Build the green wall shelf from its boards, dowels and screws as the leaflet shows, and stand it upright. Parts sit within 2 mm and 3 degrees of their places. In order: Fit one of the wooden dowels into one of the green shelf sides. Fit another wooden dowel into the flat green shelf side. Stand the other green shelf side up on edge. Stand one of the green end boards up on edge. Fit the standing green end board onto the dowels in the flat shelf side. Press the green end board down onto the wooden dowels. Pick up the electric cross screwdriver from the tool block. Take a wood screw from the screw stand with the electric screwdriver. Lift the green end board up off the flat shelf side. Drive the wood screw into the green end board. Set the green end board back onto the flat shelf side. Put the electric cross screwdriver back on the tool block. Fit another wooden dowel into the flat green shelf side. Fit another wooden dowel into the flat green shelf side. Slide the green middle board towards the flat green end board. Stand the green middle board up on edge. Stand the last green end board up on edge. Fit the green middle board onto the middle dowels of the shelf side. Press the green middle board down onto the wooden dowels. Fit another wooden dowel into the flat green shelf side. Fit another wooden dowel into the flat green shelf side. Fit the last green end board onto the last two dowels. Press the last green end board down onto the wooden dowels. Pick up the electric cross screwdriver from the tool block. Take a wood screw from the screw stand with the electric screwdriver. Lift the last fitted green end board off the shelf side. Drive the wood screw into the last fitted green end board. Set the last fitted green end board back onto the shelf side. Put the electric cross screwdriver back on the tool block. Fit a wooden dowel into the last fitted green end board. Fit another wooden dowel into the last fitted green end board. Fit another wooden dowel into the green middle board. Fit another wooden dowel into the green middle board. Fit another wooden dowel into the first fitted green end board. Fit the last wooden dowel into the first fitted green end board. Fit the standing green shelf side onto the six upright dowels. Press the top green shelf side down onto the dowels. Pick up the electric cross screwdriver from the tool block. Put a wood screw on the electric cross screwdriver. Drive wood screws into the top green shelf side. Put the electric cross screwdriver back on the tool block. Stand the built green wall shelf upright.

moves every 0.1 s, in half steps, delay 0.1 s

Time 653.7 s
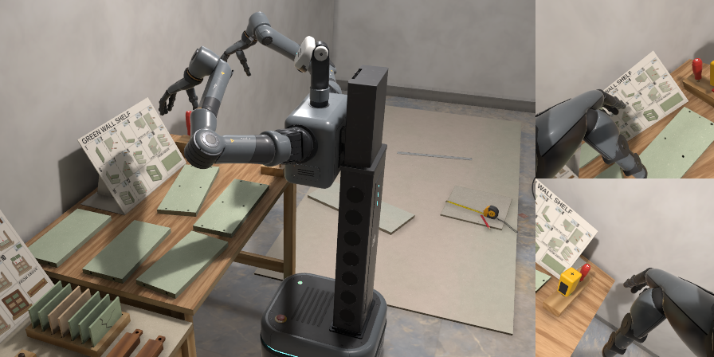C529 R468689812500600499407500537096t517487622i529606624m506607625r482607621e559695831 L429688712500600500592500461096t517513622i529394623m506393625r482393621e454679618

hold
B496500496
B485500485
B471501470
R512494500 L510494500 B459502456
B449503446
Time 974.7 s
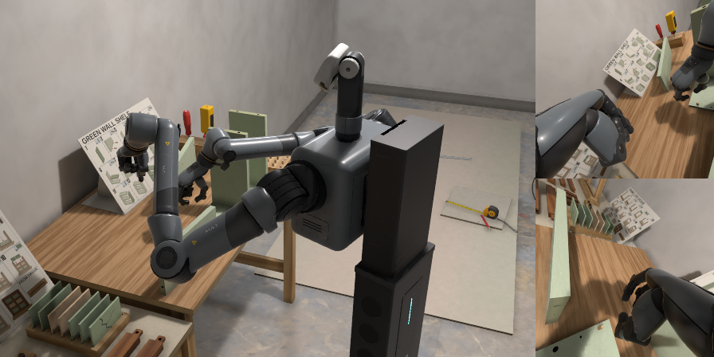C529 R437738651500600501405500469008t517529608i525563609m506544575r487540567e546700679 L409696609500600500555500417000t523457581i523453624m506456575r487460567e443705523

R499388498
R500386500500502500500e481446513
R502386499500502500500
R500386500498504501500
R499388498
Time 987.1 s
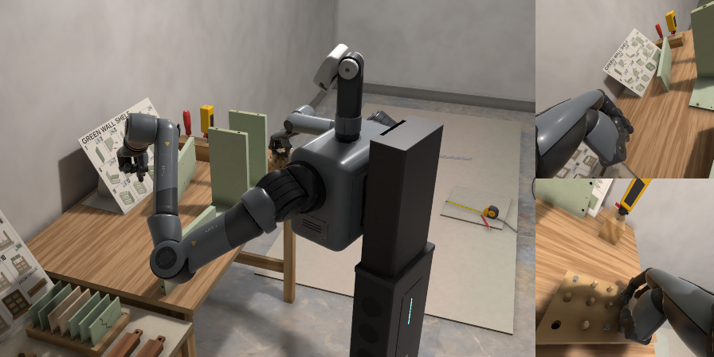C529 R512764771500600500427500568000t517536607i525554609m506545564r486543557e585702685 L409696609500600500555500417000t523457581i523453624m506456575r487460567e443705523

hold
hold
hold
hold
hold
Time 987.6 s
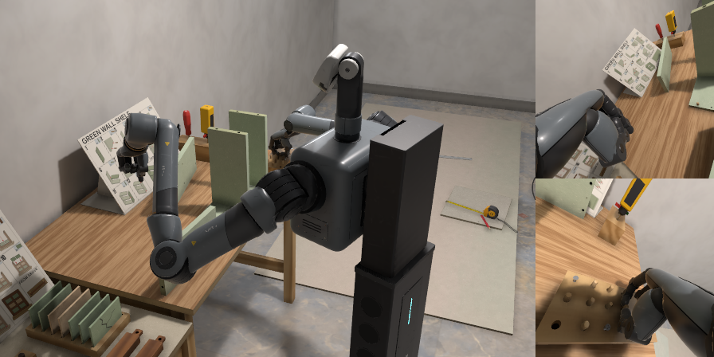C529 R512764771500600500427500568000t517536607i525553609m506545564r486543557e585702685 L409696609500600500555500417000t523457581i523453624m506456575r487460567e443705523

hold
hold
hold
hold
hold
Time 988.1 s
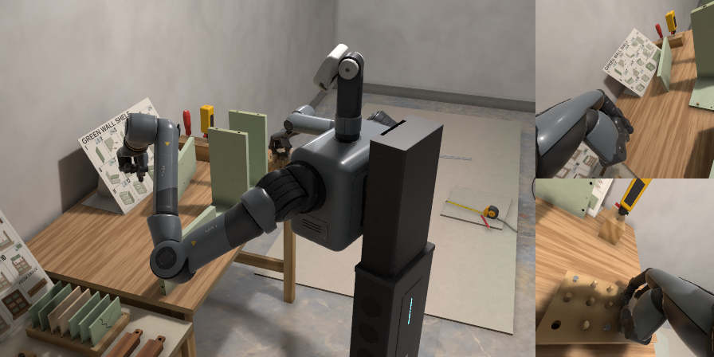C529 R512764771500600500427500568000t517536607i525553609m506545564r486543557e585702685 L409696609500600500555500417000t523457581i523453624m506456575r487460567e443705523

hold
hold
hold
hold
hold
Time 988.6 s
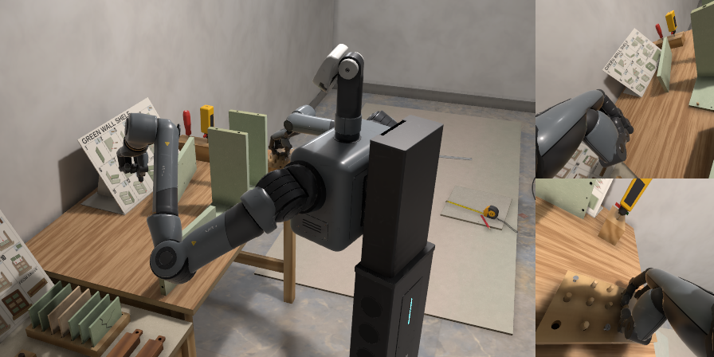C529 R512764771500600500427500568000t517536607i525553609m506545564r486543557e585702685 L409696609500600500555500417000t523457581i523453624m506456575r487460567e443705523

Rt503508497i499490494
hold
hold
hold
hold
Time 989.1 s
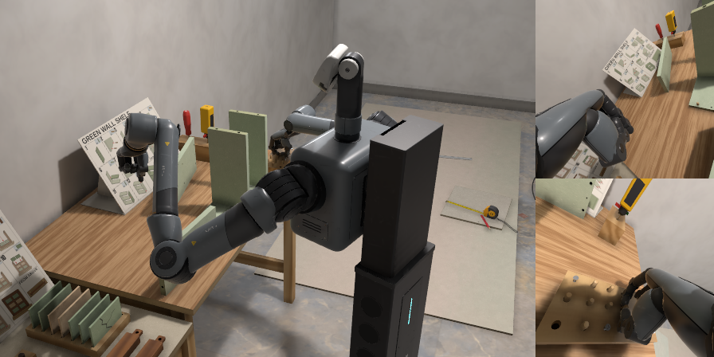C529 R512764771500600500427500568000t517535607i524553609m506545564r486543557e585702685 L409696609500600500555500417000t523457581i523453624m506456575r487460567e443705523

hold
hold
hold
hold
hold
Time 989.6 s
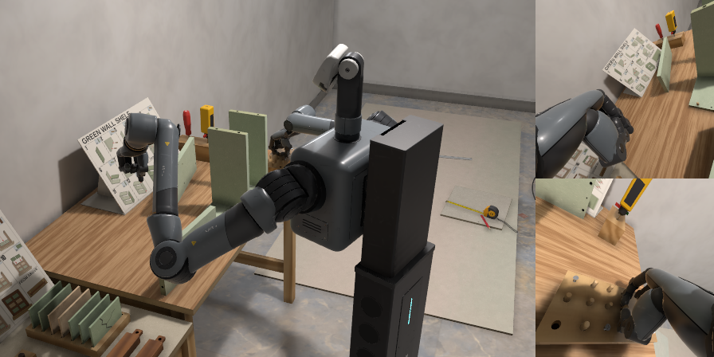C529 R512764771500600500427500568000t517535607i524553609m506545564r486543557e585702685 L409696609500600500555500417000t523457581i523453624m506456575r487460567e443705523

hold
hold
hold
hold
hold
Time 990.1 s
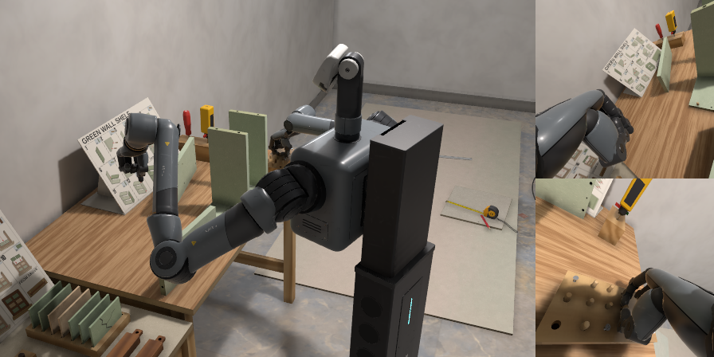C529 R512764771500600500427500568000t517535607i524553609m506545564r486543557e585702685 L409696609500600500555500417000t523457581i523453624m506456575r487460567e443705523

hold
hold
hold
hold
hold
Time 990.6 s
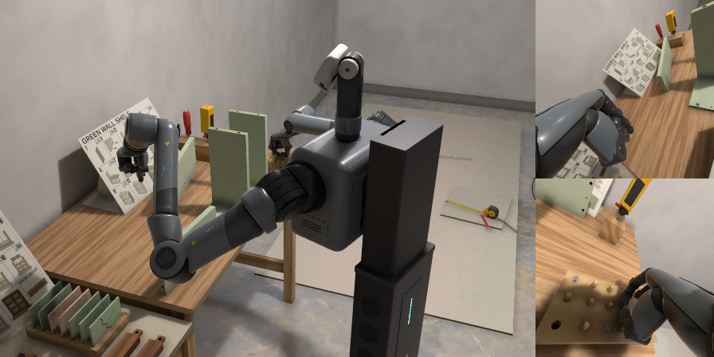C529 R512764771500600500427500568000t517535607i524553609m506545564r486543557e585702685 L409696609500600500555500417000t523457581i523453624m506456575r487460567e443705523

hold
hold
hold
hold
hold
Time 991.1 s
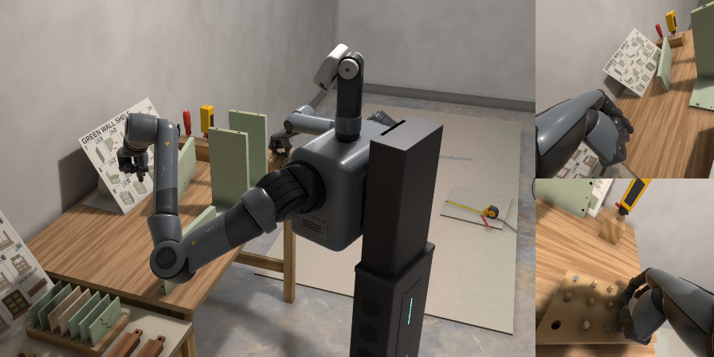C529 R512764771500600500427500568000t517535607i524553609m506545564r486543557e585702685 L409696609500600500555500417000t523457581i523453624m506456575r487460567e443705523

hold
hold
hold
hold
hold
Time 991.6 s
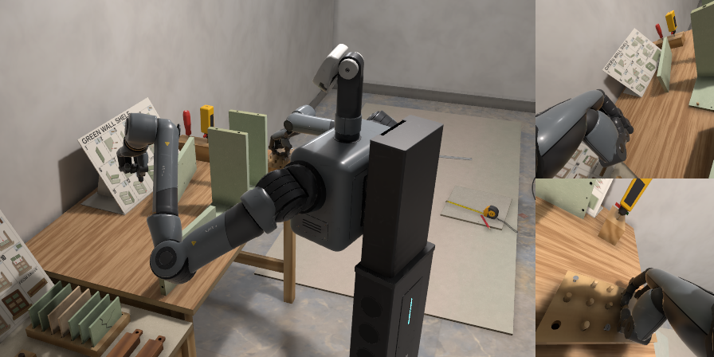C529 R512764771500600500427500568000t517535607i524553609m506545564r486543557e585702685 L409696609500600500555500417000t523457581i523453624m506456575r487460567e443705523

hold
hold
hold
hold
hold
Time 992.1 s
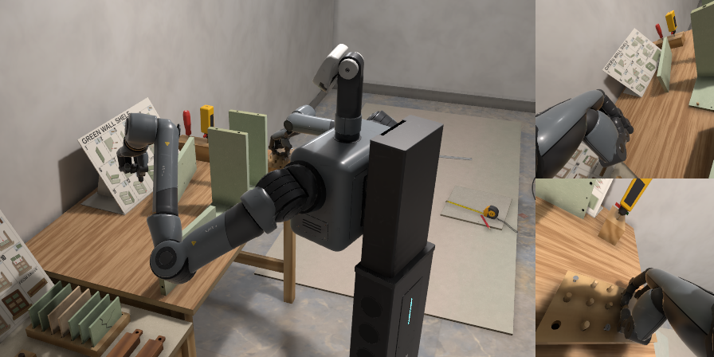C529 R512764771500600500427500568000t517535607i524553609m506545564r486543557e585702685 L409696609500600500555500417000t523457581i523453624m506456575r487460567e443705523

hold
hold
hold
hold
hold
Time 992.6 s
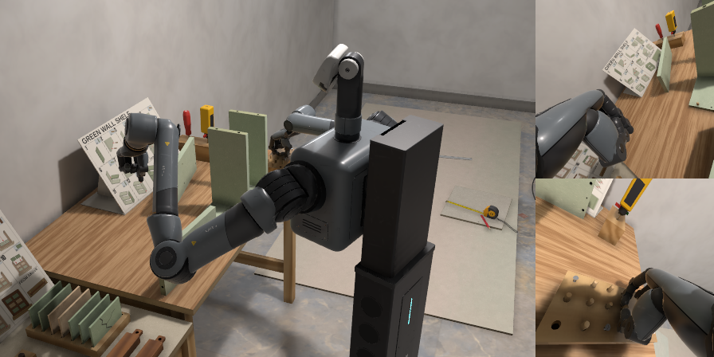C529 R512764771500600500427500568000t517535607i524553609m506545564r486543557e585702685 L409696609500600500555500417000t523457581i523453624m506456575r487460567e443705523

hold
hold
hold
hold
hold
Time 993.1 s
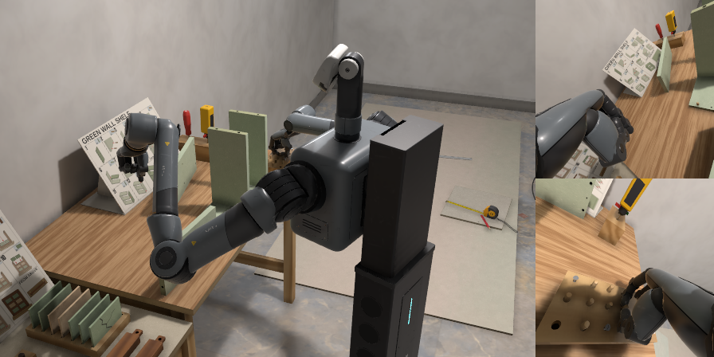C529 R512764771500600500427500568000t517535607i524553609m506545564r486543557e585702685 L409696609500600500555500417000t523457581i523453624m506456575r487460567e443705523

hold
hold
hold
hold
hold
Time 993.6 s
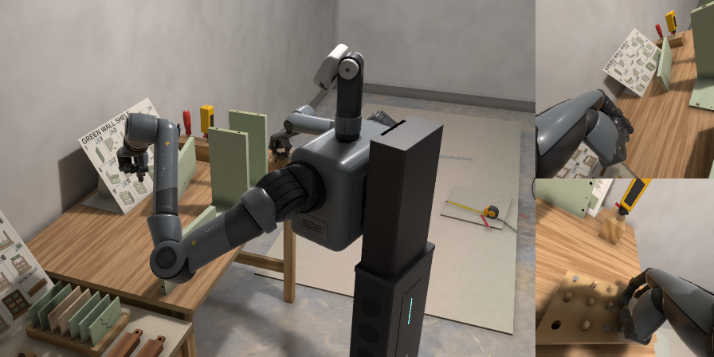C529 R512764771500600500427500568000t517535607i524553609m506545564r486543557e585702685 L409696609500600500555500417000t523457581i523453624m506456575r487460567e443705523

hold
hold
hold
hold
hold
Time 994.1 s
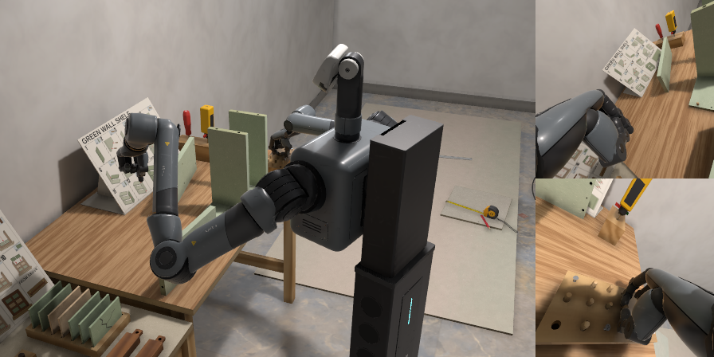C529 R512764771500600500427500568000t517535607i524553609m506545564r486543557e585702685 L409696609500600500555500417000t523457581i523453624m506456575r487460567e443705523

hold
hold
hold
R502492499
R502484499t504512495i499487490
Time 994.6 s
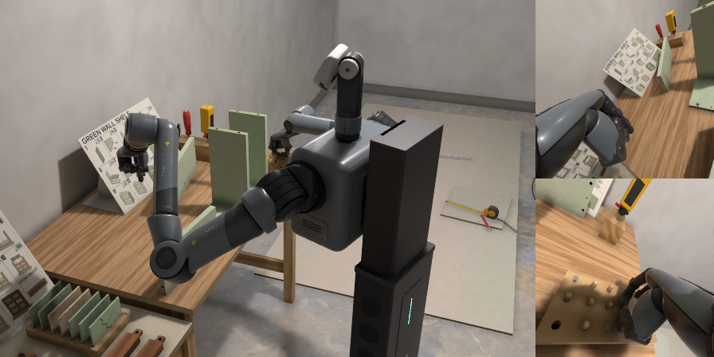C529 R512763771500600500427500568000t517535607i524553609m506545564r486543557e585702685 L409696609500600500555500417000t523457581i523453624m506456575r487460567e443705523

R500478500t504513494
R500476500t504514494i499485489
R500468500
R499460498
R499448498
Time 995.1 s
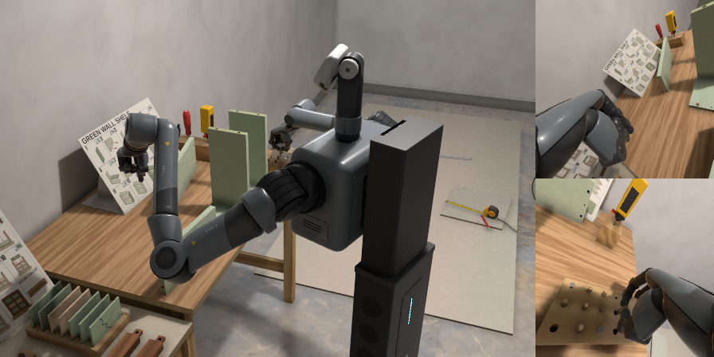C529 R512756771500600500427500568000t517536608i524553609m506545564r486543557e587700686 L409696609500600500555500417000t523457581i523453624m506456575r487460567e443705523

R500438500
R500420500
R499404498500498500500
R499394498
R502390499498498501500e505454513
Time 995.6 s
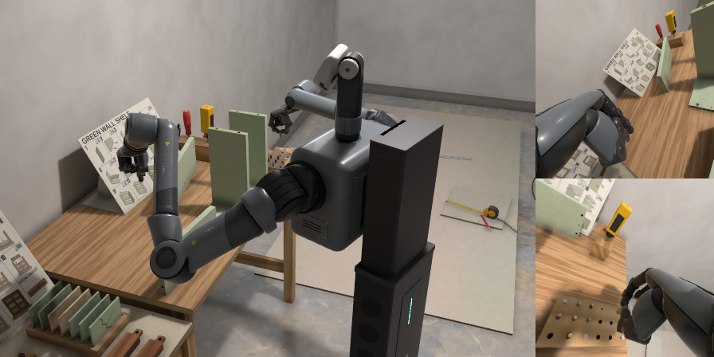C529 R512733771500600501426500568000t517536608i524553609m506545564r486543557e590692689 L409696609500600500555500417000t523457581i523453624m506456575r487460567e443705523

R502390499498498501500e502452512
R500390500500498500500
R500390500500498500500
R499390498
R501390497499498498500
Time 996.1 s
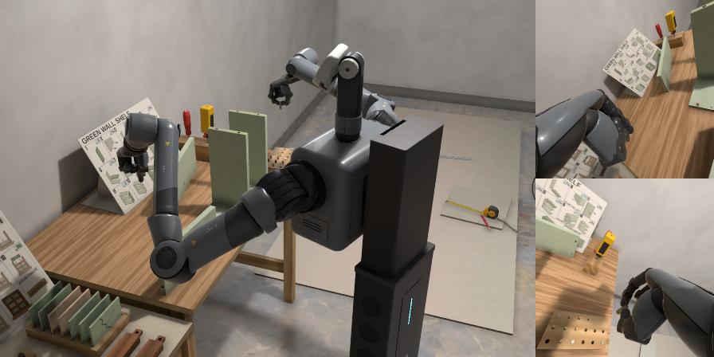C529 R512704771500600500425499566000t517536608i524553609m506545564r486543557e589680692 L409696609500600500555500417000t523457581i523453624m506456575r487460567e443705523

R501392497499496498500
R499394496
R497402492500498500500
R494412483
R490426474500498500500
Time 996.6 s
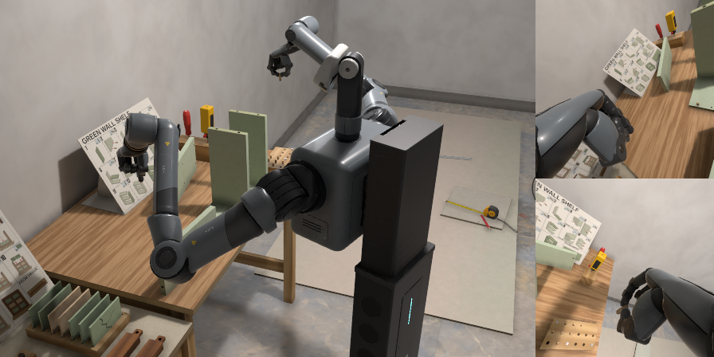C529 R511676769500600500424500564000t517535608i524553609m506545564r486543557e582669694 L409696609500600500555500417000t523457581i523453624m506456575r487460567e443705523

R487440464
R484452455500498500500
R478466446e510492498
R475480437498498501500e515500499
R470494424498496501500e519508499
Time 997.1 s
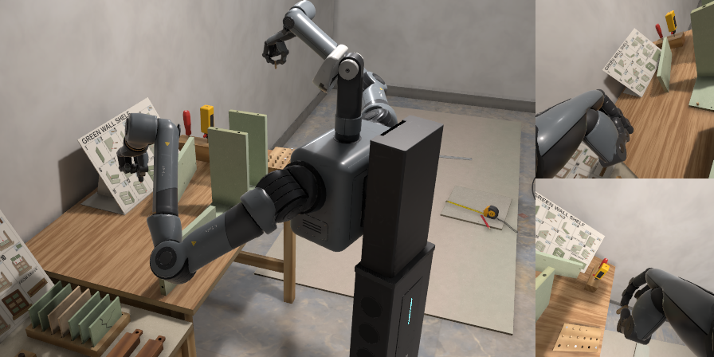C529 R506665756500600500422500563000t517535608i524553609m506545564r486543557e583666693 L409696609500600500555500417000t523457581i523453624m506456575r487460567e443706523

R467504416
R465518409500498500500
R461526404
R460526402497498499500
R460526402497496499500
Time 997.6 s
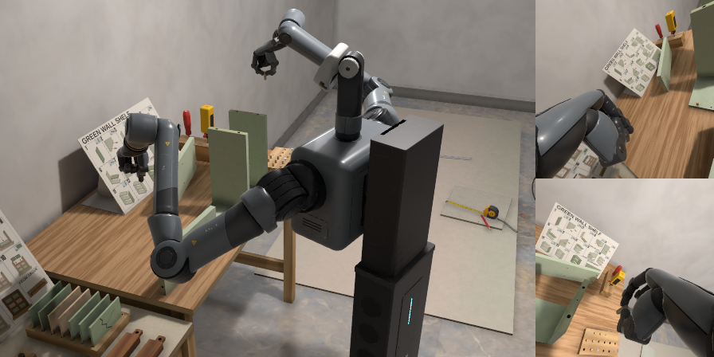C529 R495669731500600500421500562000t517535608i524553609m506545564r486543557e586671693 L409696609500600500555500417000t523457581i523453624m506456575r487460567e443705523

R460526402
R462528401500498500500
R462528401500496500500
R460526402
R460526402
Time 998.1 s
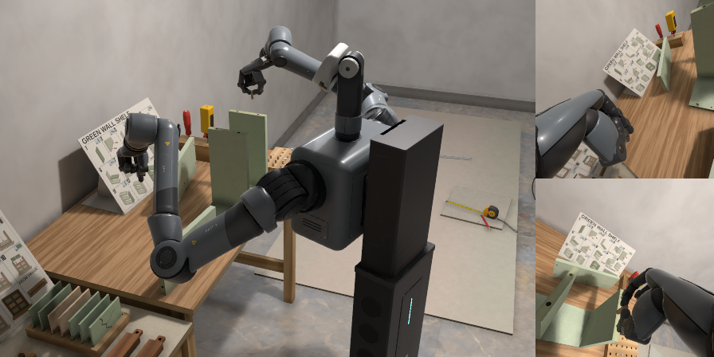C529 R484676705500600501420500560000t517535608i524553609m506545564r486543557e582675693 L409696609500600500555500417000t523457581i523453624m506456575r487460567e443705523

R460526402498498501500e460506500
R460526402
R462526401500498500500
R462526401500496500500
R461526404
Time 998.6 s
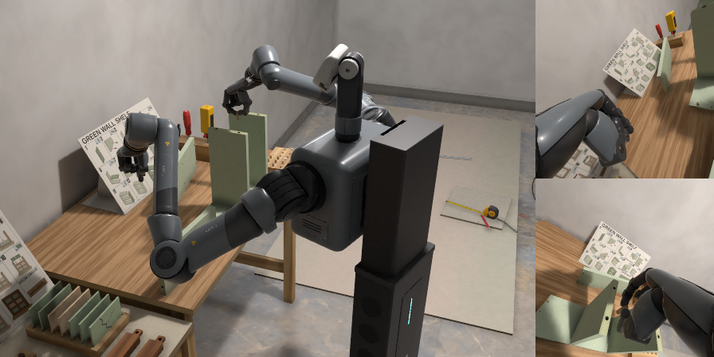C529 R473683678500600500419500558000t517535608i524553609m506545564r486543557e569678693 L409696609500600500555500417000t523457581i523453624m506456575r487460567e443705523

R462532407498498501500
R466538412498498501500
R469544422500496500500
R473552433
R478560444
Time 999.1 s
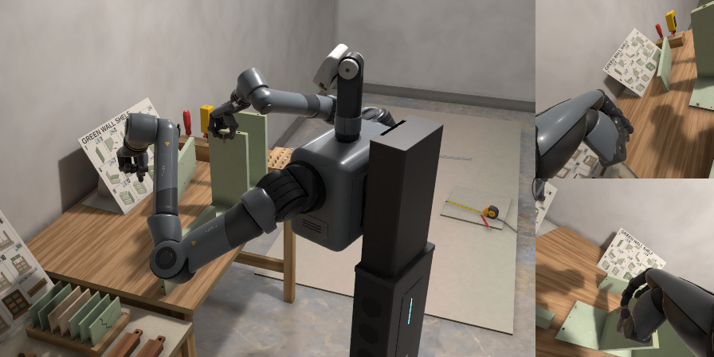C529 R464694656500600500417500556000t517535608i524553609m506545564r486543557e554683689 L409696609500600500555500417000t523457581i523453624m506456575r487460567e443705523

R481568454498498501500
R486578462
R490588472500496500500e500532489
R493594481e512534493
R497600491e519538493
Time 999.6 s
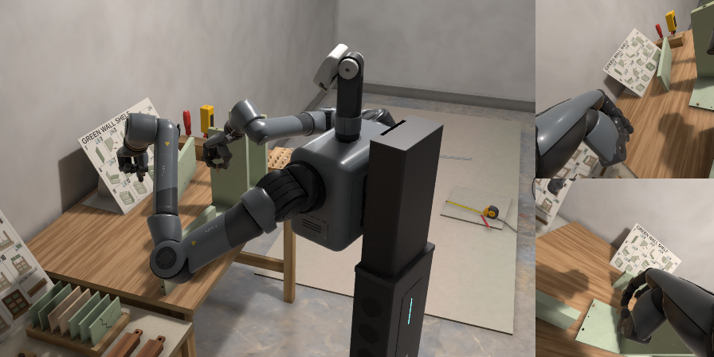C529 R460716646501600500416501554000t517535608i524553609m506545564r486543557e552691685 L409696609500600500555500417000t523457581i523453624m506456575r487460567e443705523

R499606496499498503500e523540494
R500610500
R501610502500498500500
R501606502502498499500
R503596501
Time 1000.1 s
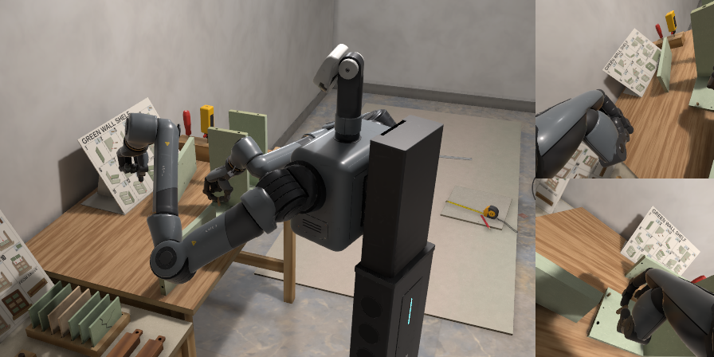C529 R459745646501600500415500553000t517535608i524553609m506545564r486543557e557703682 L409696609500600500555500417000t523457581i523453624m506456575r487460567e443705523

R502582499501498502500e514524491
R500564500
R501546502
R500524500
R500508500
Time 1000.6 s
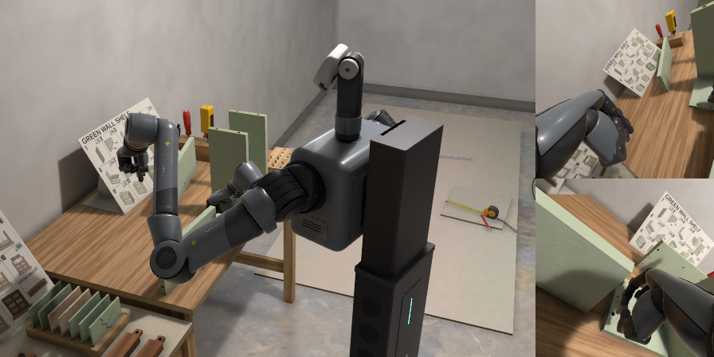C529 R460760646500600500415500552000t517535608i524553609m506545564r486543557e559708680 L409696609500600500555500417000t523457581i523453624m506456575r487460567e443705523

hold
hold
R500506500t504515493
R498514501i499484488
R498516501t504515492
R498514501
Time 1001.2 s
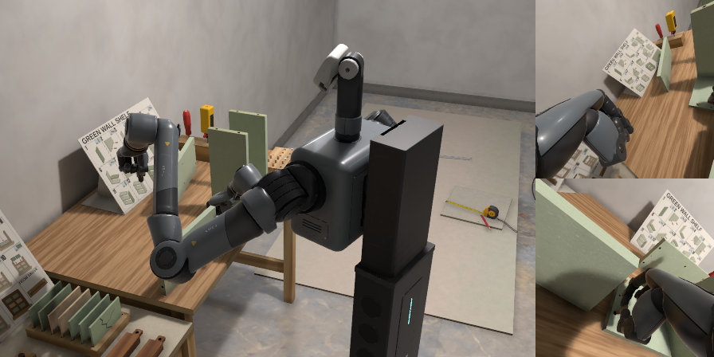C529 R459762646500600500415500552000t517535608i524553609m506545564r486543557e559709679 L409696609500600500555500417000t523457581i523453624m506456575r487460567e443705523

R500510500
R500508500
R500510500
R501514502
hold
